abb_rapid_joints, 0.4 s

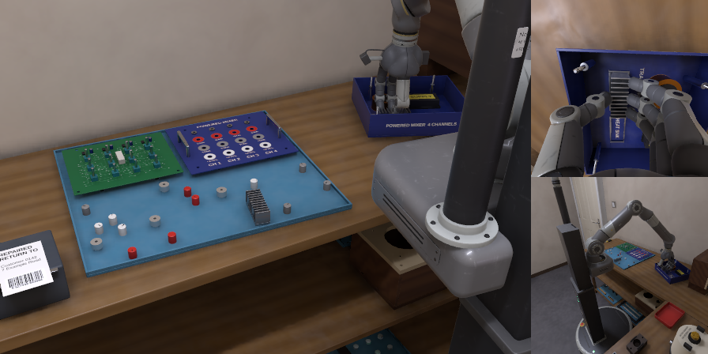R joints 8 50 -12 90 3 47 -23, 647 -171 846, 2 0 -100, 96 -28 2, 23, tips 0 -24 175, 30 22 177, 0 22 178, -30 22 178. Torso joints 788. Base. Camera -567 600 1549, 79 -28 -55, -33 -94 0
MoveAbsJ [7.8,50.2,-12.2,89.7,2.7,47.4,-23.0], vmax, fine, tool0;
g_MoveTo 23.4;
Set_thumb [0.0,-24.3,175.1];
Set_index [30.3,22.3,177.4];
Set_middle [0.0,22.4,177.6];
Set_ring [-30.3,22.3,178.0];
Set_torso [788.1];
Set_base [0.0,0.0,0.0];

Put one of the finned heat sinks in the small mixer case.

MoveAbsJ [7.3,50.5,-12.6,89.7,2.6,47.4,-22.3], vmax, fine, tool0;
g_MoveTo 25.0;
Set_thumb [0.0,-26.2,175.3];
Set_index [30.3,23.9,177.4];
Set_middle [0.0,24.0,177.6];
Set_ring [-30.3,24.0,178.0];
